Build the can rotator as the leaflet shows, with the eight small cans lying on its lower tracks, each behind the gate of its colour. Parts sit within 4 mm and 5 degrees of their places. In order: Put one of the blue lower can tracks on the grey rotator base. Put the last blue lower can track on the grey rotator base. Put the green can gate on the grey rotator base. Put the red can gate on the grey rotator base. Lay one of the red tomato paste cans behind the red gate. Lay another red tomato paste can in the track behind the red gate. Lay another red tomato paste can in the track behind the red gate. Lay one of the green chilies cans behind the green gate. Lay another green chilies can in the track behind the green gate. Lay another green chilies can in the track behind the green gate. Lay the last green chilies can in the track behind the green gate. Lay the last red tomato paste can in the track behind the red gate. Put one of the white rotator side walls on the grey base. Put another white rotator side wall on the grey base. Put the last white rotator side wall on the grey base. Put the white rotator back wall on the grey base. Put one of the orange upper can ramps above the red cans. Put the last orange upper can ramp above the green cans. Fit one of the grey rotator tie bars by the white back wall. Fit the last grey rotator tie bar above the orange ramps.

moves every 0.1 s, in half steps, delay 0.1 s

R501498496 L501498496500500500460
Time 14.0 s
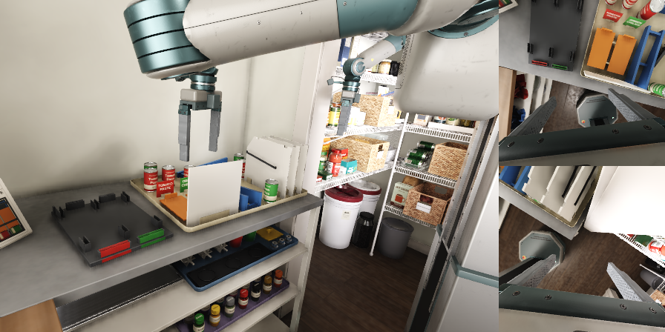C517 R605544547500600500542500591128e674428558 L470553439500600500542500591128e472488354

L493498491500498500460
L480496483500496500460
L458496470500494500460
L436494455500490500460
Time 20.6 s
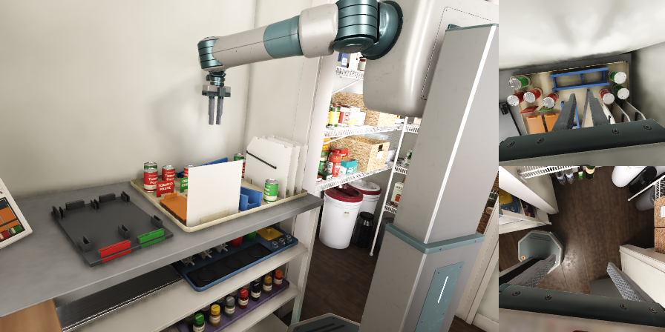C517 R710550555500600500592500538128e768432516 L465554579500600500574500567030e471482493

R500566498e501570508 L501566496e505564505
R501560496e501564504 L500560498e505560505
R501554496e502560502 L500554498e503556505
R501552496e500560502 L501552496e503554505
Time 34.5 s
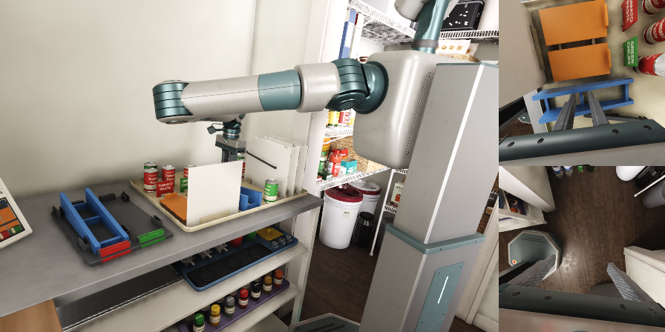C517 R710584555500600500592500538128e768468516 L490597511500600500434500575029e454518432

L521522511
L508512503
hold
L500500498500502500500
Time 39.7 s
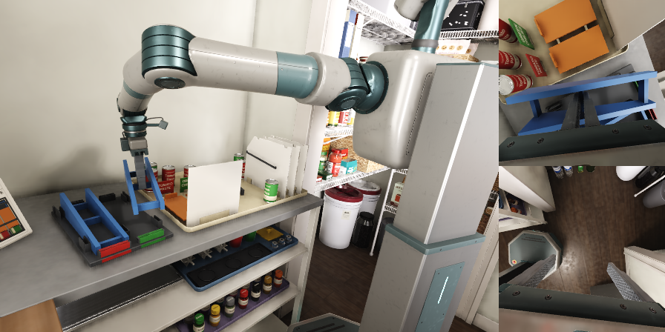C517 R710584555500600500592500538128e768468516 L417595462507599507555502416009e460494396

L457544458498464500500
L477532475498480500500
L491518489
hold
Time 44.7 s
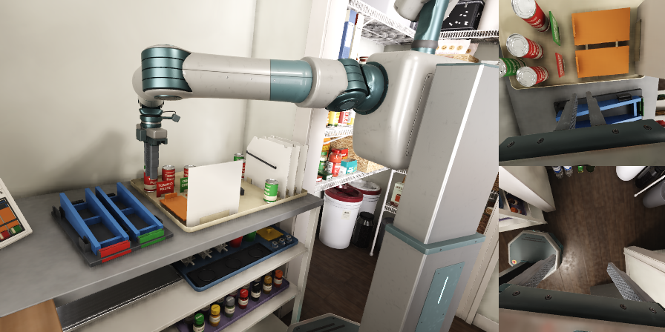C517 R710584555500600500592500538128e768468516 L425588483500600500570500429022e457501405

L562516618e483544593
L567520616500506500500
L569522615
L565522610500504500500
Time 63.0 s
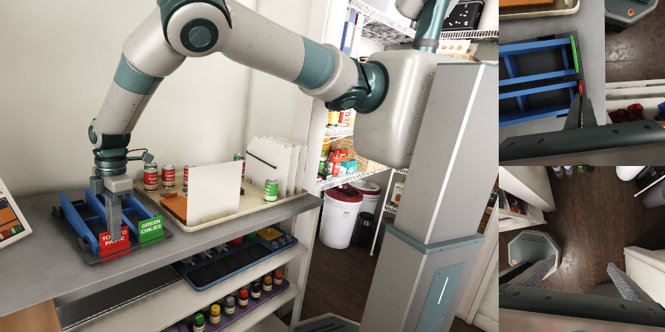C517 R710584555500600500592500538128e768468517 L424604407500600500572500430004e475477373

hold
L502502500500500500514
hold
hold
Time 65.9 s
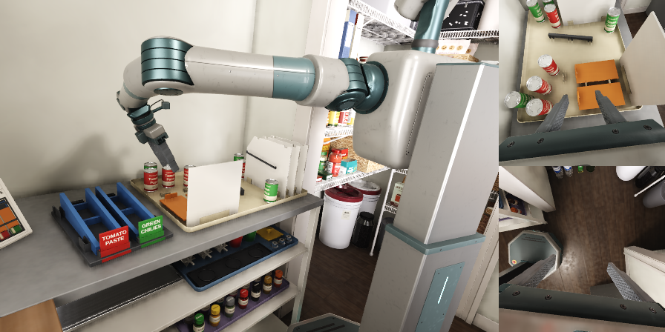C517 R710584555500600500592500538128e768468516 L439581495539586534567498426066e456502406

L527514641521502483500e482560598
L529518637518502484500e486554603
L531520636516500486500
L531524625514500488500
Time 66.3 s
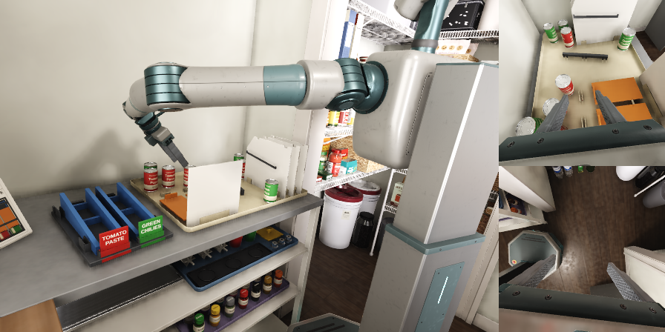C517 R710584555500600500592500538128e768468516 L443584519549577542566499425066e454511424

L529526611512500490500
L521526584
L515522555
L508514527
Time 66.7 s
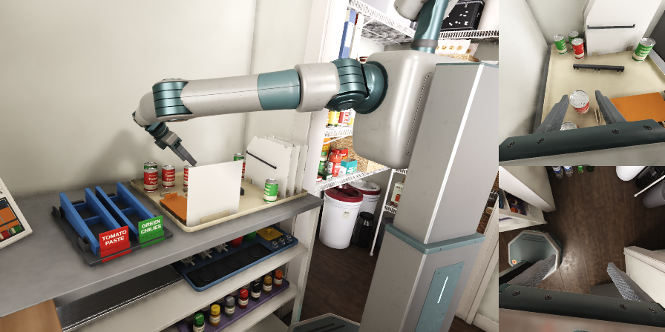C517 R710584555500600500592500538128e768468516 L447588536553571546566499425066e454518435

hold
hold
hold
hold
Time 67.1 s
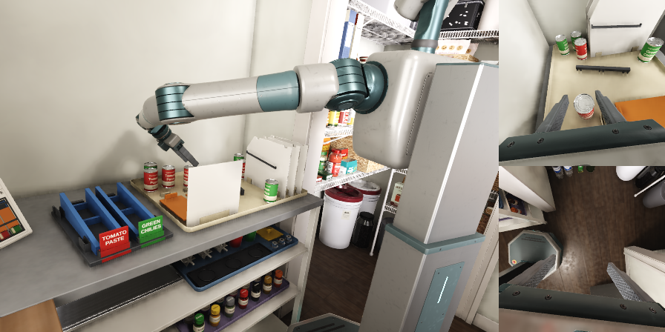C517 R710584555500600500592500538128e768468516 L448590540553571546566500425066e454519438

hold
hold
L501498496
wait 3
L504508499
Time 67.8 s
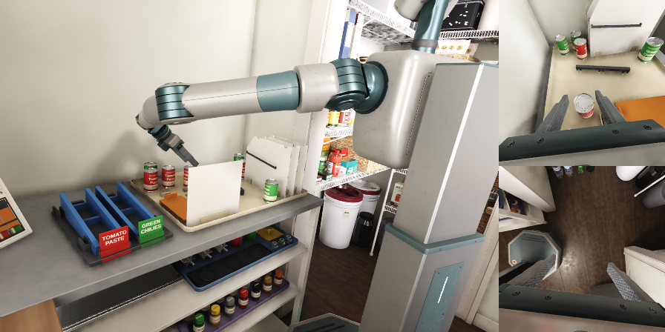C517 R710584555500600500592500538128e768468516 L448590540553571546566500425066e454519438

L506520499
L508536499
L506546499
L502552498
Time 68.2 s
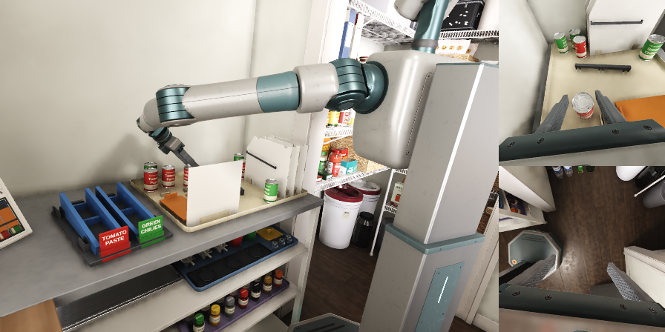C517 R710584555500600500592500538128e768468516 L449594540553571546566500425066e455521438

L502550498
L502544498
L502532498502500500500
L500518498
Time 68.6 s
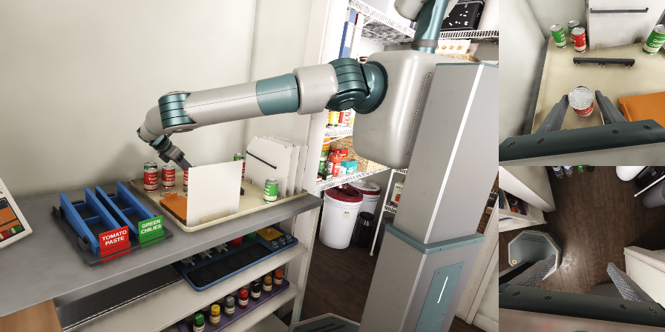C517 R710584555500600500592500538128e768468516 L449603540553571546566500425066e456525441

hold
hold
L500498500500500500460
L502498500500500500460
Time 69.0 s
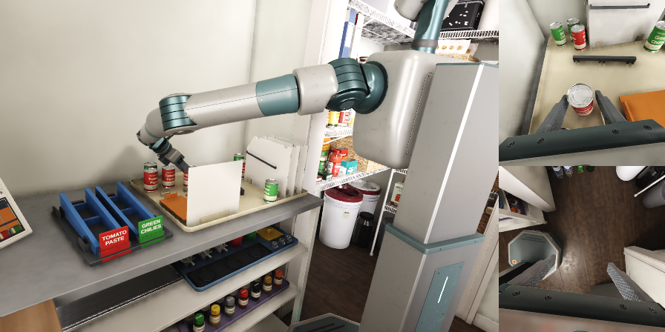C517 R710584555500600500592500538128e768468516 L449604540553571547566500425053e456526441

L502498498500500500460
L502498498500500500490
L500498498500500500490
L500498498500500500490
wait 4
L500484498
L500470498
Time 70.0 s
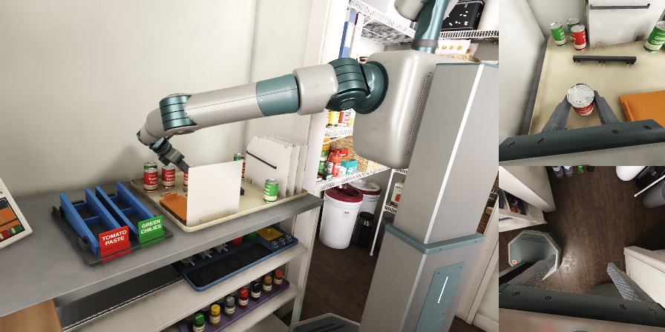C517 R710584555500600500592500538128e768468516 L449604540553571547566500425053e456526441

L501454496
L499448490498500502500
L495446467493500505500
L490448440488500510500
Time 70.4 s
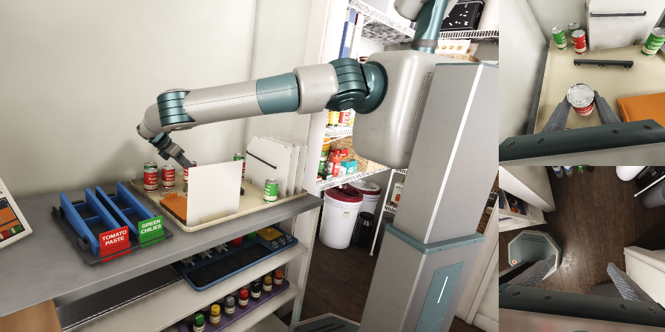C517 R710584555500600500592500538128e768468516 L448597538552572546566500425053e455522438

L483452407483500518500
L478458382476498525500
L472462365472498530500
L472470357467498534500
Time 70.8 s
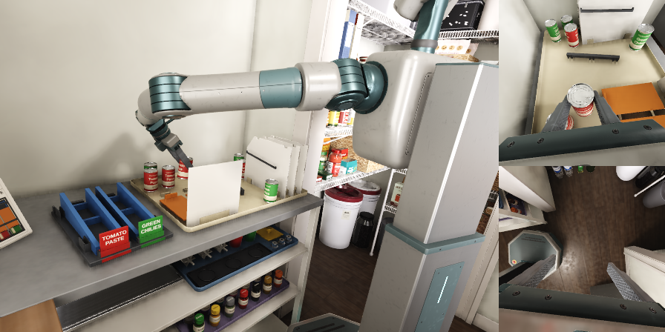C517 R710584555500600500592500538128e768468516 L445591524543581539567500426053e454514427

L468474354462498537500
L468478354460498539500
L464482354458498543500
L462486351455496544500
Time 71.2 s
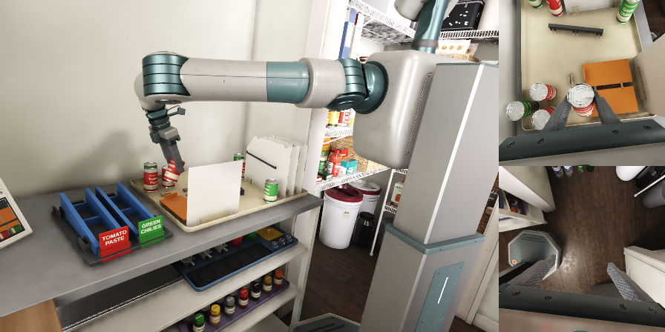C517 R710584555500600500592500538128e768468516 L440587499523595520568499427053e455503411

L459492349455496546500
L459496349455496546500
L457502349457498548500
L456508350457496547500
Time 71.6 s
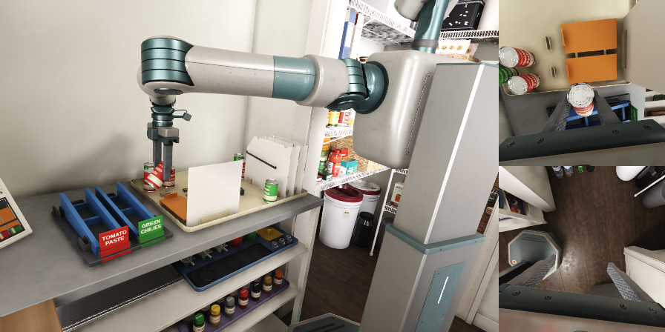C517 R710584555500600500592500538128e768468516 L433586474497600496570499429053e459497400

L456512350457496547500
L458514353459496545500
L460516355462498543500
L462518355464498539500e512488475
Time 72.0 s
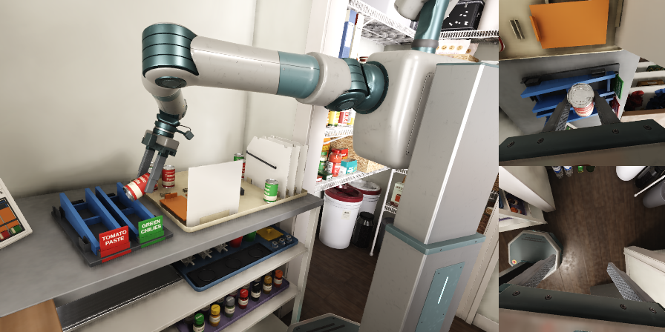C517 R710584555500600500592500538128e768468516 L425588449471591472571502430053e461493393

L463520360469498536500e511492479
L464520366473498533500
L472520385478498525500
L479520408483500518500
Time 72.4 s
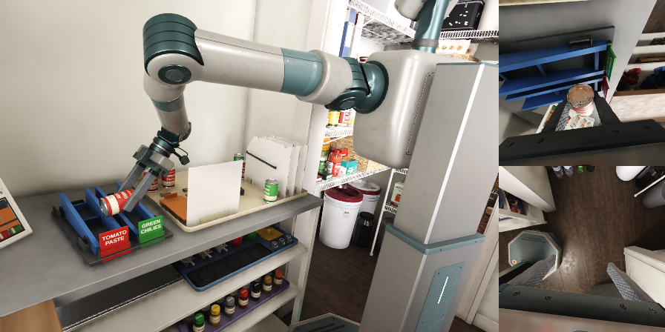C517 R710584555500600500592500538128e768468517 L418593424452576456572505430053e464490388

L486518441490500511500
L495518467
hold
hold
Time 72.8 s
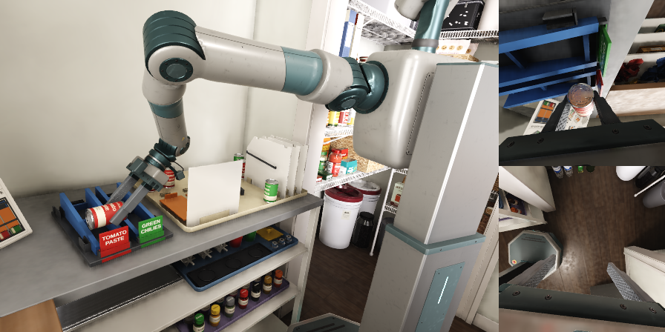C517 R710584555500600500592500538128e768468517 L416596417448571453571505430053e464490388

hold
L500498498
hold
hold
L500506498498498502500
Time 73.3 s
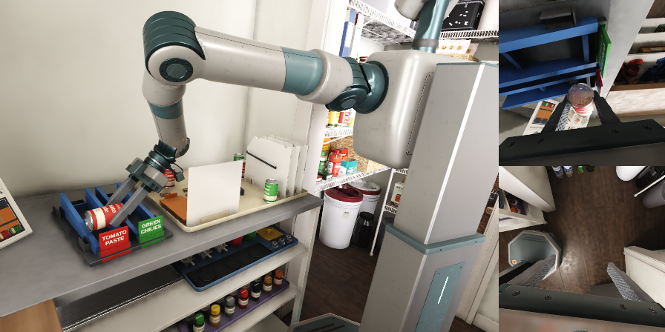C517 R710584555500600500592500538128e768468517 L416596416449571453571505430053e464490388

L501514496
L501522496
L500524498
L502520500
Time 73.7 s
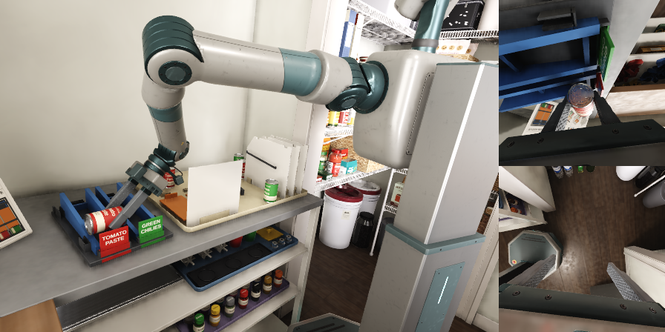C517 R710584555500600500592500538128e768468517 L415599416449571451572505431053e463491389

L502516498
L502508498
hold
hold
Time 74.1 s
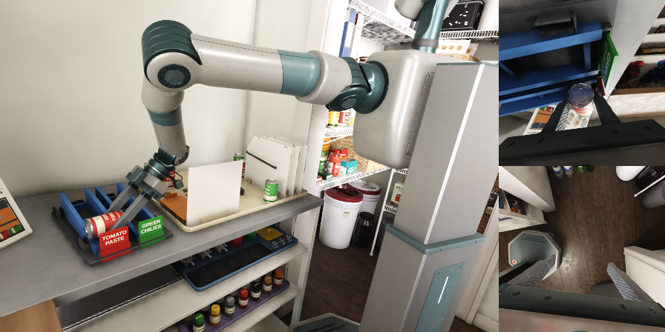C517 R710584555500600500592500538128e768468517 L415602416448571451572505431053e462493391

L500500498500500500510
L500500498500500500508
hold
hold
L502492500
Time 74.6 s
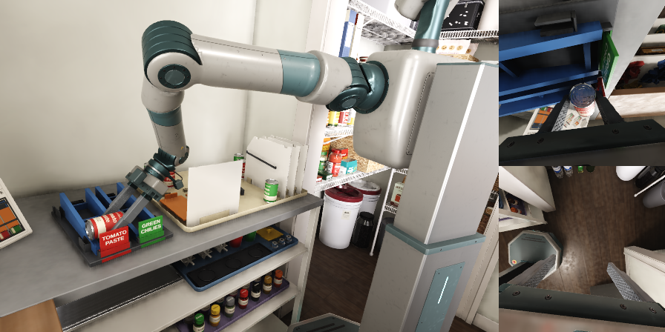C517 R710584555500600500592500538128e768468517 L415602416449571451572505431061e462493391

L502478500
L502462500
L500448498
L500446500
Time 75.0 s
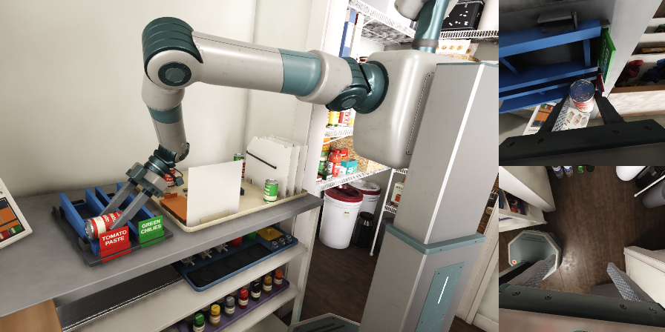C517 R710584555500600500592500538128e768468517 L415598416449571451572505431061e463492390

L501454504
L503464521500502500500
L504470545500506498500
L508470576500512498500
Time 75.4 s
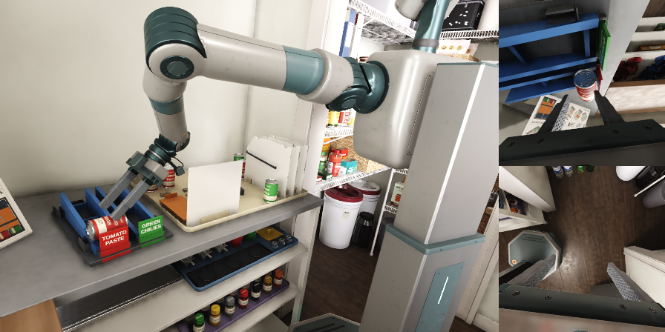C517 R710584555500600500592500538128e768468517 L416590419448571452571505430061e464489387

L508468602500518498500
L509468622501524496505
L510468633501526496500
L509470637501530496500
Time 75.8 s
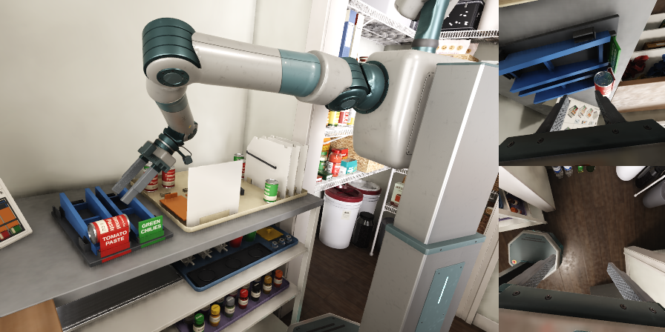C517 R710584555500600500592500538128e768468517 L417585438444572459562503422066e461493393

L509472637500532498500
L509474639500536498500
L509478641500536498500
L508486643500538498500
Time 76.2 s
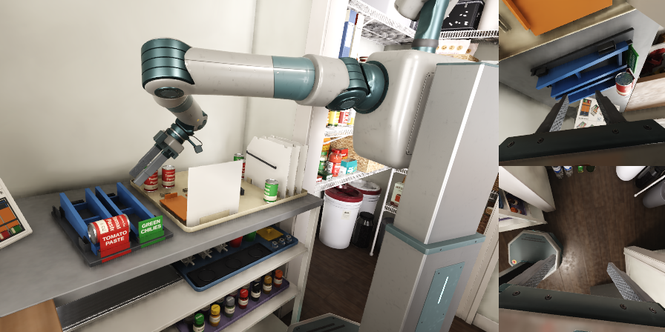C517 R710584555500600500592500538128e768468517 L418582459439573469548502412066e458499400

L506492642500538500500
L506500644500538502500e483542580
L506504644500538502500
L506508642500536502500
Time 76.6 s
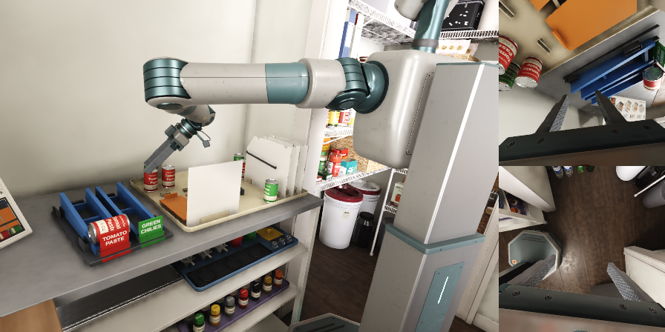C517 R710584555500600500592500538128e768468516 L419581486434573484525502403066e455508416

L509512641499536504500
L509516641499532504500
L509520641499530504500
L509524635499526504500e503538595
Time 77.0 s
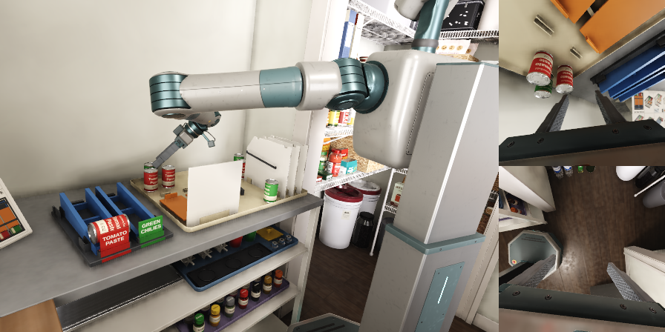C517 R710584555500600500592500538128e768468516 L420583507431572495508501400066e454513427

L509526622499524504500
L506526598499518504500
L505526567
L503522539500506502500
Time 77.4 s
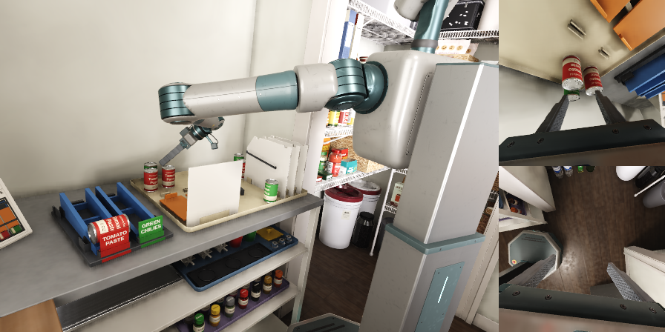C517 R710584555500600500592500538128e768468516 L422588527430571503496500400066e455520443

hold
hold
hold
hold
L505508497
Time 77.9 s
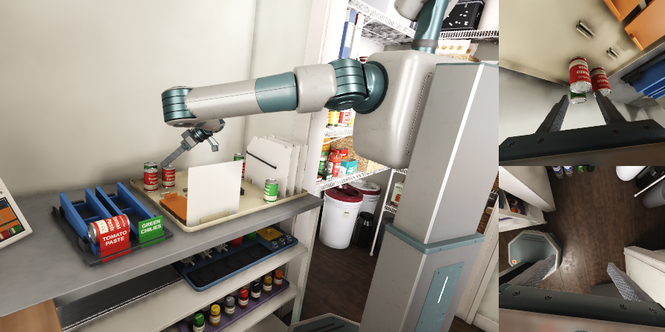C517 R710584555500600500592500538128e768468516 L422590531429570504494500400066e455522447

L506522497
L508538497
L505548497
L502552498
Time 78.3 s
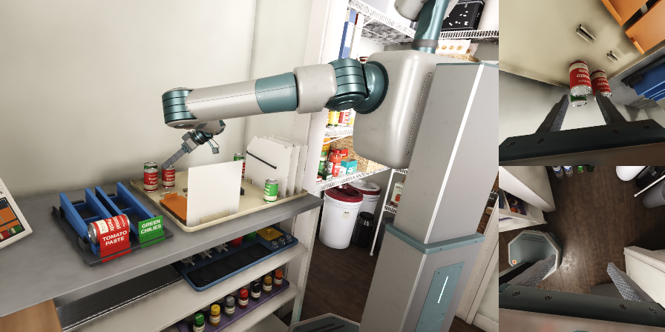C517 R710584555500600500592500538128e768468516 L423594531429570504494500400066e456524448

L501552496
L500544498
L500532498
L502518498
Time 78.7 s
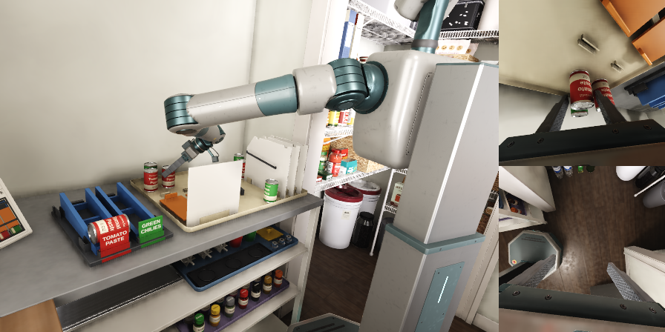C517 R710584555500600500592500538128e768468516 L423602531429570504494500400066e457527448

hold
hold
L500498498502502500460
L500498498502500500460
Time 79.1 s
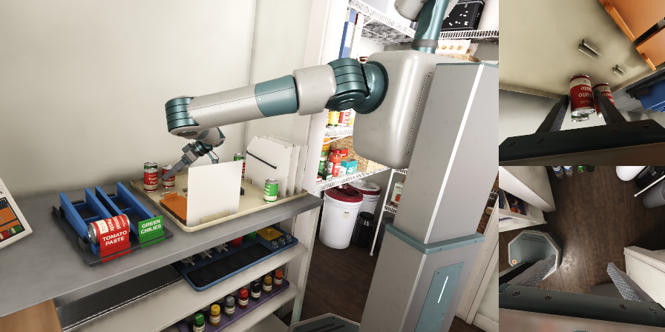C517 R710584555500600500592500538128e768468516 L423605531429570504494500400064e457528449

L498498498500500500460
L500498498500500500490
L500498498500500500490
L500498498500500500490
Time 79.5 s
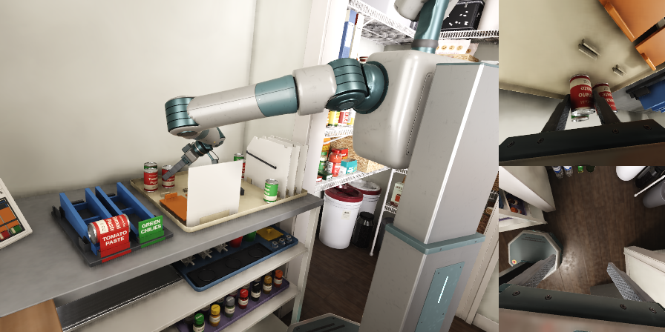C517 R710584555500600500592500538128e768468516 L423605531429570504494500400053e457528449

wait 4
L500484498
L500468498
L500444498e491470493
L503426496500502500500
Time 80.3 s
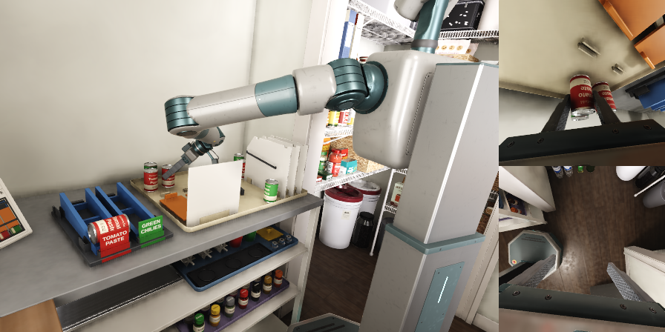C517 R710584555500600500592500538128e768468516 L423602531429571504494500400053e457527448

L506400489492506501500
L511382477480514499500
L518376456466522499500
L528384433454530498500
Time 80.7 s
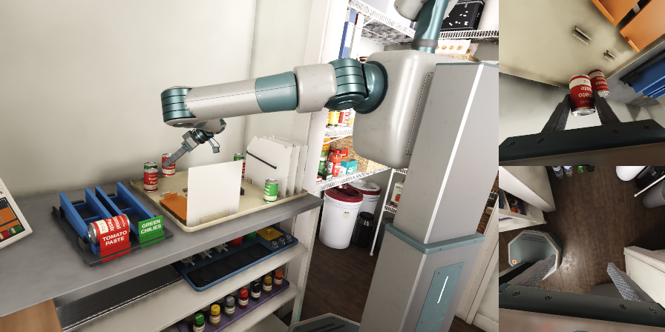C517 R710584555500600500592500538128e768468516 L424586529430571503489494401053e454518444

L536408404444536496500
L539434382436542495500
L535464364430548492500
L528488355427550490500
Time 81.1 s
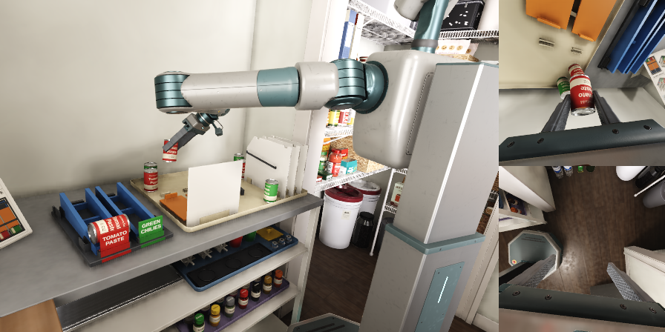C517 R710584555500600500592500538128e768468516 L429572516431572497471468410053e453512437

L511508352423552485500
L494518356422554483500
L473524363422554481500
L456526369424554479500
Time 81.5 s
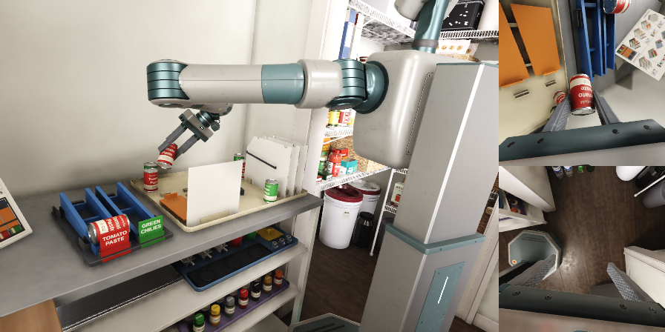C517 R710584555500600500592500538128e768468516 L431572489433573485442436449053e454505417

L443528375425554475500
L434528378425554473500
L432532377428554470500
L435534376430554468500
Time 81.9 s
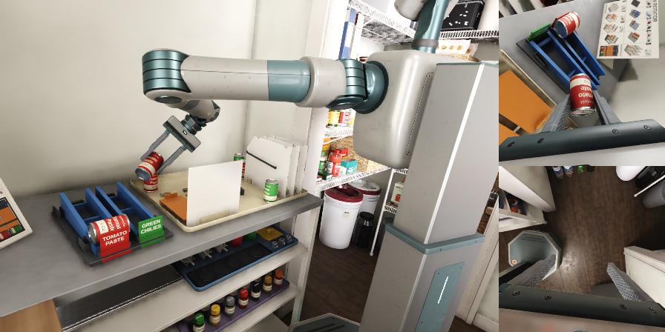C517 R710584555500600500592500538128e768468516 L421577468437573473424435500053e457501405

L443538371434552467500
L452538368438550467500
L460542365442546468500
Re500500502 L468542366450540471500e521484452
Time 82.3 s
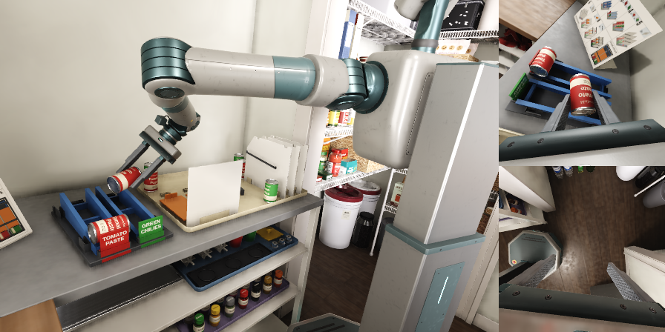C517 R710584555500600500592500538128e768468516 L412583450441572464420455541053e459498398

L476540382459532476500
L483536403470524482500
L491530436482516487500
L497524463489508492500
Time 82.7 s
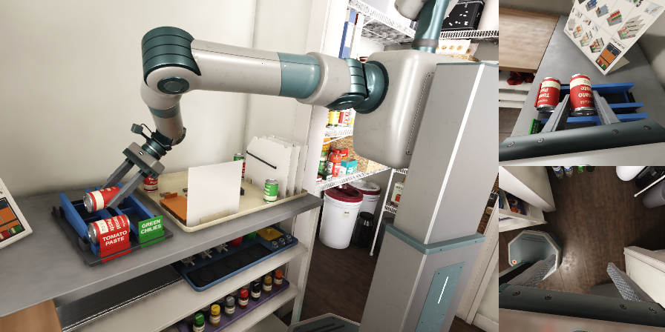C517 R710584555500600500592500538128e768468517 L407591429444571457427481565053e463495390

L500514486
L503506494
hold
hold
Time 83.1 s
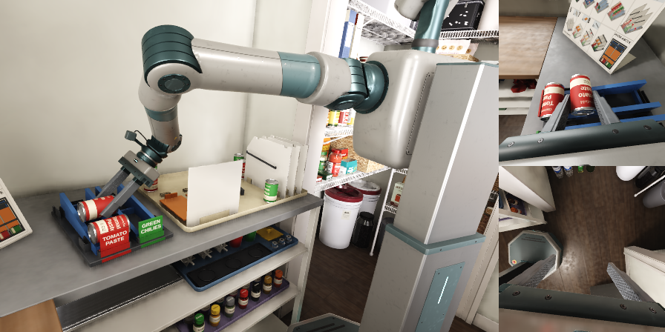C517 R710584555500600500592500538128e768468517 L406594425445571456428487569053e463495390

hold
hold
L502502500499500504500
L502506500499502504500
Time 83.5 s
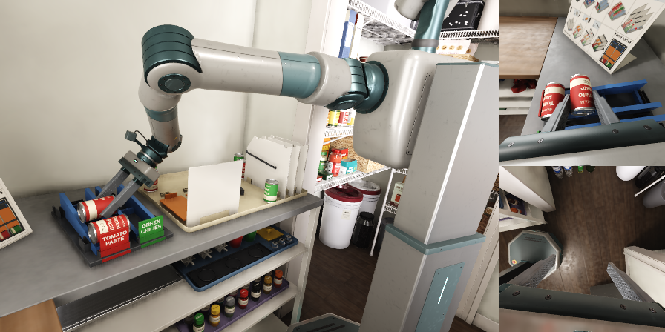C517 R710584555500600500592500538128e768468517 L406594425445571456428487568053e463495390

L502516498
L502520498
L502520498
L502516498
